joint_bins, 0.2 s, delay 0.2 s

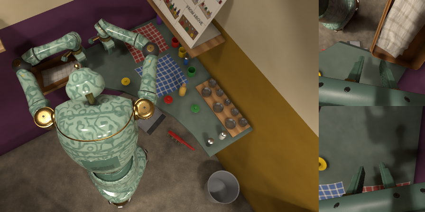R joints 122 17 -94 80 -113 114 -96, 575 -64 108, 0 1 -100, 86 51 1, 34. L joints 117 28 -83 103 146 -123 60, 498 96 114, 0 0 -100, 86 51 0, 35. Torso joints 182. Base. Camera -414 -213 1451, 40 -8 -91, -12 -99 3

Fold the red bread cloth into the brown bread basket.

125 134 122 120 127 124 112 79 123 110 126 111 117 132 126 75 128 128 128 128
